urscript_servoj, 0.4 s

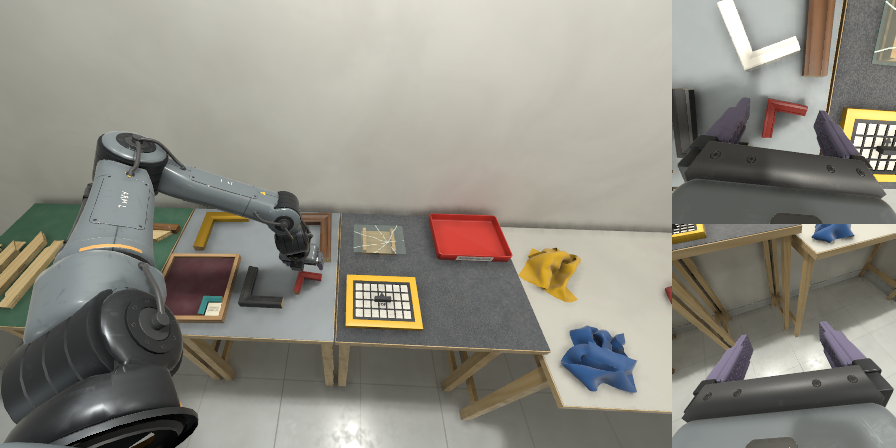R joints 0 66 -60 111 15 -5 -146, 382 -226 40, 68 52 -52, 67 -73 14, 94. L joints 21 90 -55 111 -51 -28 -20, 334 549 88, 18 25 -95, 82 -58 0, 91. Torso joints 543. Base. Head 63 49. Camera 196 70 824, 30 59 -75, 89 -45 0
servoj([-0.0084, 1.1538, -1.0516, 1.9445, 0.2592, -0.0900, -2.5536]) # right
rq_move(0) # right
servoj([0.3648, 1.5748, -0.9676, 1.9347, -0.8849, -0.4936, -0.3530]) # left
rq_move(9) # left
set_torso([0.543])
set_base([0.000, 0.000, 0.0000])
set_head([1.0984, 0.8495])

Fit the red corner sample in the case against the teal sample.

servoj([0.3825, 1.5404, -0.9485, 1.9102, -0.9204, -0.5029, -0.3801]) # left
set_base([0.000, 0.000, -0.0003])
set_head([1.0970, 0.8500])
